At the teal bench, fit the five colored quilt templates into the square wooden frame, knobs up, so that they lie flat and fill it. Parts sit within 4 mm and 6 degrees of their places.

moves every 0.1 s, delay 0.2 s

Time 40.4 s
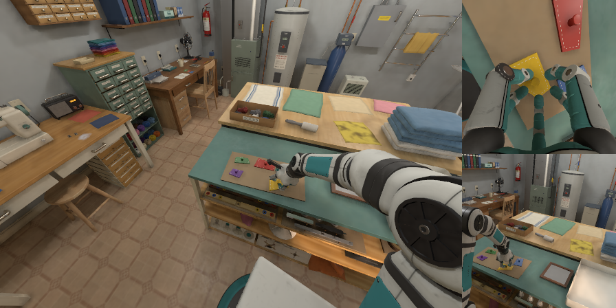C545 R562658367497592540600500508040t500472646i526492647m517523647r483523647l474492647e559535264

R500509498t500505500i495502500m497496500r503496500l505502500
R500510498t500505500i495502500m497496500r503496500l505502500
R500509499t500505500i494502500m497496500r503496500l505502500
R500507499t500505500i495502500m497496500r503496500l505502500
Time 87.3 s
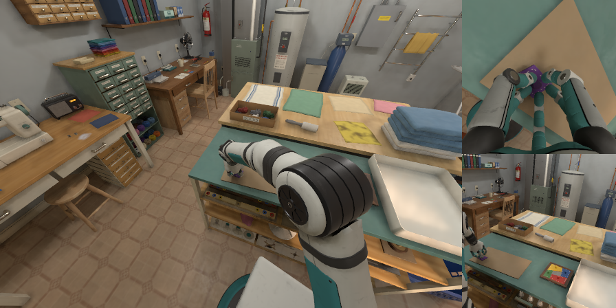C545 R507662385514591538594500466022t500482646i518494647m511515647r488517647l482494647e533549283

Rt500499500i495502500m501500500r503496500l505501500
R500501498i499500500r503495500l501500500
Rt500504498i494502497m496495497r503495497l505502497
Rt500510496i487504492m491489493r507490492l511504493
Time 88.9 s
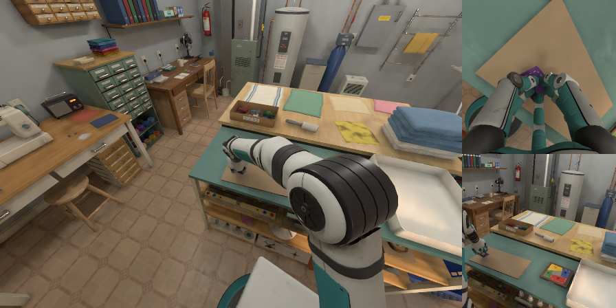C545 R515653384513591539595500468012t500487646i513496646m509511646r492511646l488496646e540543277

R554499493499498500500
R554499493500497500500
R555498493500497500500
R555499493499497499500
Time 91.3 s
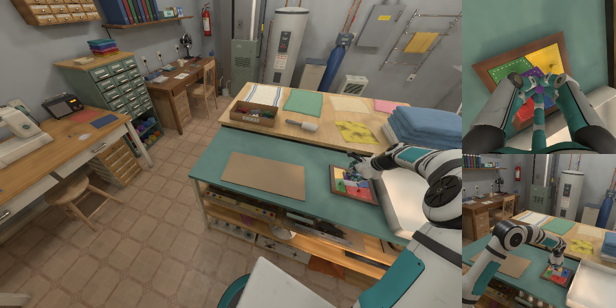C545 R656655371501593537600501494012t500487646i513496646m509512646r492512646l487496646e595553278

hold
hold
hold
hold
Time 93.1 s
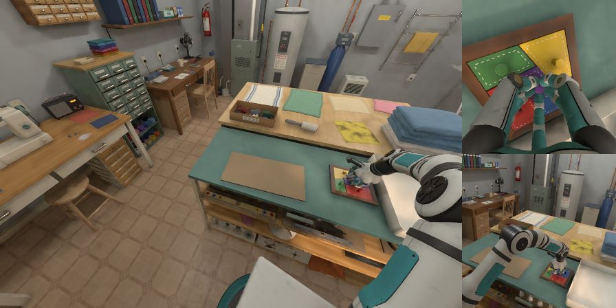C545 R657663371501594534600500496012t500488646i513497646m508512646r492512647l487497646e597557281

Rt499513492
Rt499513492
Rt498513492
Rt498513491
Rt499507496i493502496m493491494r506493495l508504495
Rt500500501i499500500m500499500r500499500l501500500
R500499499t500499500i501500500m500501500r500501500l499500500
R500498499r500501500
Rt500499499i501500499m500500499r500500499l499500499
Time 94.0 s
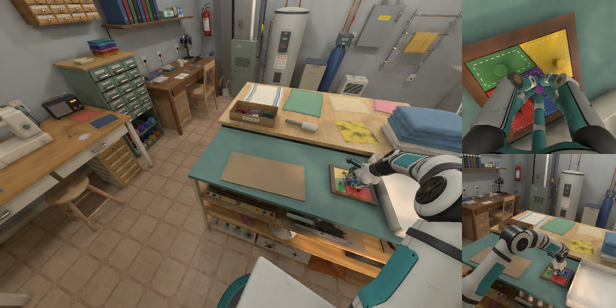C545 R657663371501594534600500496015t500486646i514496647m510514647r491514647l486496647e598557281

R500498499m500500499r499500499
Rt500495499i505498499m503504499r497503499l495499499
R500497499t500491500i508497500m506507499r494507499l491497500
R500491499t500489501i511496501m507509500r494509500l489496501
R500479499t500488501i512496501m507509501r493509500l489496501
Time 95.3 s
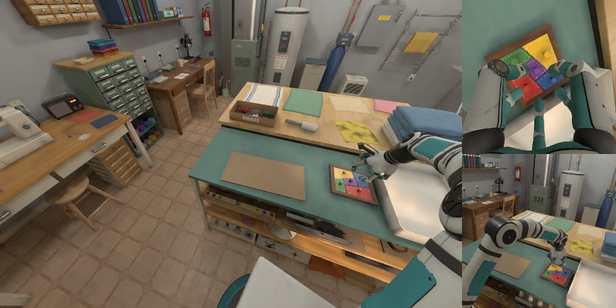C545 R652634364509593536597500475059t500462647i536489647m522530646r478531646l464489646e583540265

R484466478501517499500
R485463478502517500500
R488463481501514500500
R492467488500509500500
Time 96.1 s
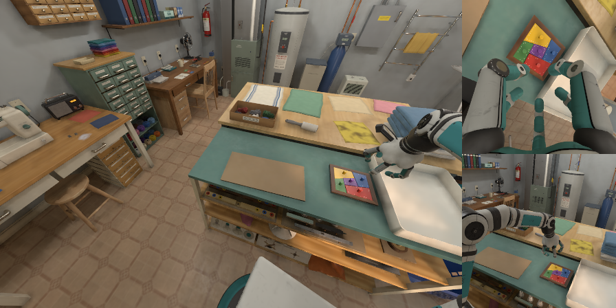C545 R642607350524591533581500441059t500462647i536488647m522531646r478531646l464489646e568531249

hold
hold
hold
hold
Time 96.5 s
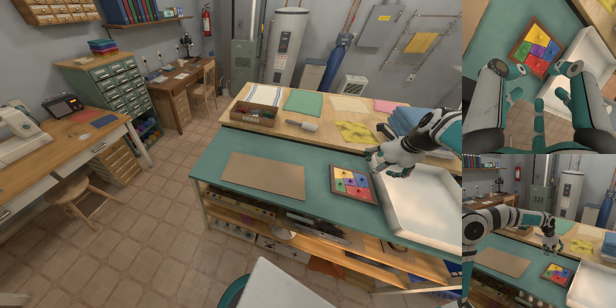C545 R642607350524591533580500441059t500462647i536488647m522531646r478531646l464489646e568531249

hold
hold
hold
hold
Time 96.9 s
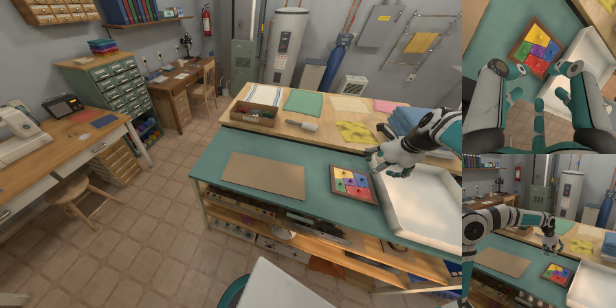C545 R642607350524591533580500441059t500462647i536488647m522531646r478531646l464489646e568531249

hold
hold
hold
hold
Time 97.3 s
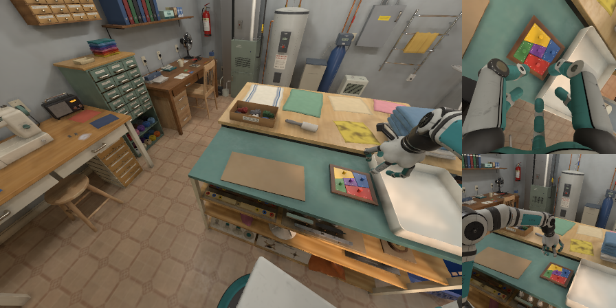C545 R642607350524591533581500441059t500462647i536488647m522531646r478531646l464489646e568531249

done
